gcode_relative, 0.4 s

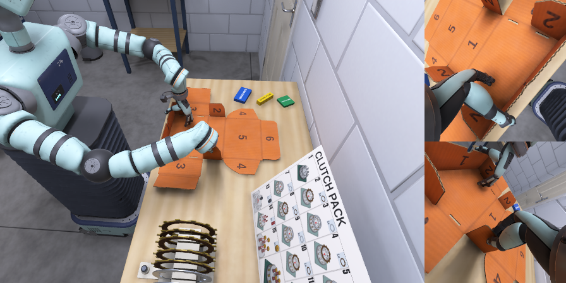R 638 -124 62, 15 0 -99, 2 100 0, 0, tips 13 33 104, 17 43 105, 4 43 105. L 480 42 42, -58 8 -81, -80 11 58, 81, tips 13 6 103, 17 -89 104, 4 -90 105. Base. Camera 691 -652 745, -6 63 -77, 100 7 -1

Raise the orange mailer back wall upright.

T1 G91 G1 X-21.9 Y-0.4 Z6.0 A-0.2 B-7.9 C0.0 S0.0
T2 G91 G1 X0.0 Y0.0 Z0.0 A0.0 B0.0 C0.0 S80.2
